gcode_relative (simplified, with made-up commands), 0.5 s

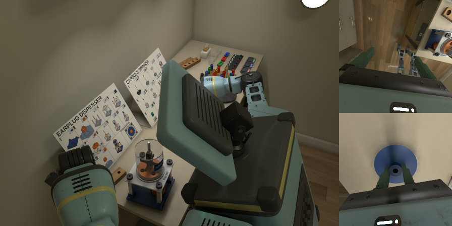R 442 -508 27, -1 0 -100, 99 12 -1, 32. L 398 291 356, 0 -1 -100, 0 -100 1, 110. Base. Camera 41 583 1048, 33 -70 -63, -91 -43 1

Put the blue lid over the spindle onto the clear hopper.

T1 G91 G1 X-0.3 Y4.8 Z97.4 A0.0 B0.0 C0.0 S23.0
